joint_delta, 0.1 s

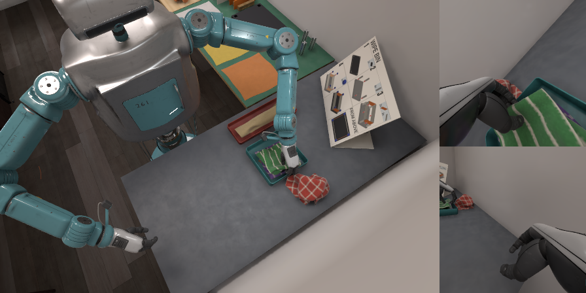R joints 73 66 -90 100 99 -26 5, 498 -237 922, -9 42 -90, 92 38 9, 17, tips 15 24 124, 15 69 125, 7 43 74. L joints 71 61 -99 91 43 -31 52, 524 351 817, 0 0 -100, -99 12 0, 22, tips 16 -29 124, 21 -65 125, 4 -66 125. Torso joints 334. Base. Camera 719 -42 1781, -40 19 -90, 52 86 -5

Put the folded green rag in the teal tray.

R500500500500500500500499t501499500i500500500m500500500 L497498501497497502502495t500498501i500504500m500505500 B500500500
